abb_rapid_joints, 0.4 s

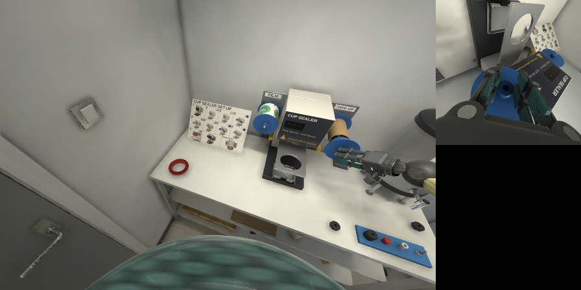R joints 118 103 52 120 100 28 -140, 630 -509 299, 73 44 -52, 18 62 77, 31. Torso joints 772. Base. Camera 130 5 842, 70 5 -72, 7 -100 0
MoveAbsJ [117.8,103.2,52.4,120.1,100.2,27.8,-140.4], vmax, fine, tool0;
g_MoveTo 30.9;
Set_torso [771.8];
Set_base [0.0,0.0,0.0];

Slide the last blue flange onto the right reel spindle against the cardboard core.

MoveAbsJ [119.1,98.9,50.1,115.8,103.9,25.5,-142.6], vmax, fine, tool0;
g_MoveTo 0.4;
